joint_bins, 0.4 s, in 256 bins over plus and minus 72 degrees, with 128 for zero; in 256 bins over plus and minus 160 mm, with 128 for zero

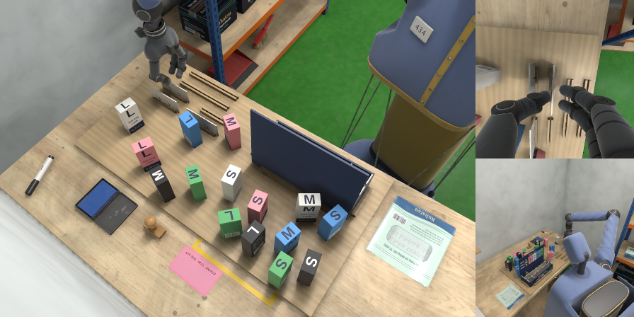R joints 135 54 -141 104 -74 21 -64, 704 -499 1009, -5 -1 -100, -96 -27 5, 15, tips 0 -20 177, 15 18 178, -15 18 178. Torso joints 648. Base. Camera 1016 328 1916, -28 -43 -86, -80 60 -5

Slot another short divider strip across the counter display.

128 128 128 128 128 128 128 25 128 128 128 128 128 128 128 128 128 128 128 128 128
